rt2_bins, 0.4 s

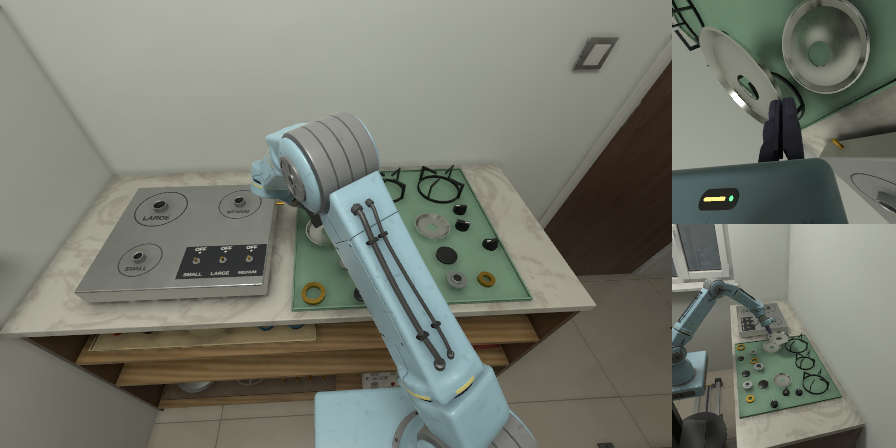R 617 197 982, 37 -51 -78, -47 62 -63, 1. Base. Camera 20 180 1542, 68 -4 -73, -5 -100 0

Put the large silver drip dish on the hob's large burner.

0 127 161 142 128 127 184 254 128 128 128
